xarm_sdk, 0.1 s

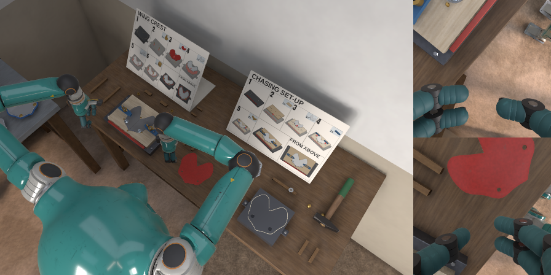R 385 36 112, 0 1 -100, -89 -46 0, 24, tips 0 -21 146, 12 20 147, -12 20 146. L 347 399 140, 1 0 -100, -88 -48 -1, 24, tips 0 21 129, 12 -20 131, -12 -20 131. Base. Camera -11 -365 1266, 40 24 -88, 49 -87 -2
right.set_servo_cartesian([385.3, 35.7, 112.0, -179.9, 0.3, -62.4])
right.set_gripper_position(162)
right.move_thumb(0.0, -21.0, 145.6)
right.move_index(11.5, 20.2, 146.5)
right.move_middle(-11.5, 20.1, 146.4)
left.set_servo_cartesian([347.0, 399.1, 140.4, -179.4, -0.1, -61.2])
left.set_gripper_position(164)
left.move_thumb(0.0, 21.4, 129.3)
left.move_index(11.5, -20.1, 130.7)
left.move_middle(-11.5, -20.0, 130.7)
base.move(0.0, 0.0, 0.0)

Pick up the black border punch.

right.set_servo_cartesian([385.4, 35.8, 112.0, -179.9, 0.3, -62.4])
right.move_thumb(0.0, -21.3, 145.6)
right.move_index(11.5, 20.1, 146.6)
right.move_middle(-11.5, 20.0, 146.9)
left.set_servo_cartesian([347.4, 399.3, 140.2, -179.4, -0.1, -61.2])
left.set_gripper_position(166)
left.move_thumb(0.0, 21.5, 129.2)
left.move_index(11.5, -20.4, 130.8)
left.move_middle(-11.5, -20.1, 130.4)
base.move(-5.3, -33.5, -1.6)
